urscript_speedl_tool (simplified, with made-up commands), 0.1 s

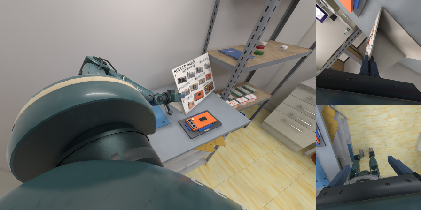R 322 193 -36, 0 100 0, 53 0 -85, 110. L 155 449 568, 79 29 54, -60 50 62, 3. Base. Head 58 43. Camera 563, 0 68 73, 100 0 0

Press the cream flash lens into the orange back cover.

right: speedl(in_tool([0.000, 0.000, 0.000, 0.00, 0.00, 0.00]), a=5)
right: rq_move(0)
left: speedl(in_tool([-0.008, 0.056, -0.073, 0.24, 0.18, 0.12]), a=5)
left: rq_move(247)
set_base([0.000, 0.000, 0.00])
set_head([0.00, 0.00])
